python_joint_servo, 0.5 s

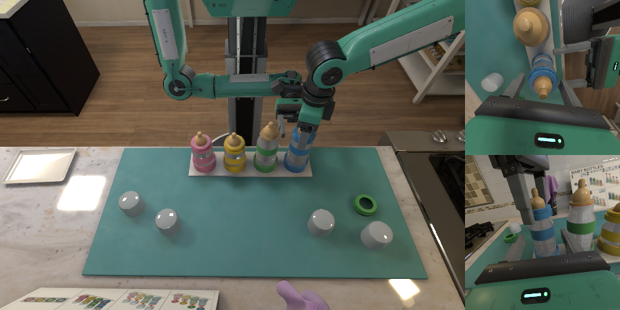R joints 15 0 -87 93 -73 -88 -94, 407 142 107, 100 0 -4, 0 -100 0, 76. L joints 96 36 -120 121 -100 65 -25, 450 146 152, 0 0 -100, -94 35 0, 74. Torso joints 853. Base. Camera 905 -28 668, -60 -3 -80, -2 100 -2
right.servo_j([0.266, 0.001, -1.518, 1.618, -1.268, -1.531, -1.634])
right.gripper.move(0.076)
left.servo_j([1.675, 0.635, -2.102, 2.113, -1.753, 1.130, -0.429])
left.gripper.move(0.074)
torso.move(0.853)
base.move(0.000, 0.000, 0.000)

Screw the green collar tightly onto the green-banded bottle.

right.servo_j([0.241, 0.193, -1.528, 1.802, -1.289, -1.540, -1.623])
left.servo_j([1.704, 0.672, -2.027, 2.149, -1.696, 1.203, -0.006])
torso.move(0.856)
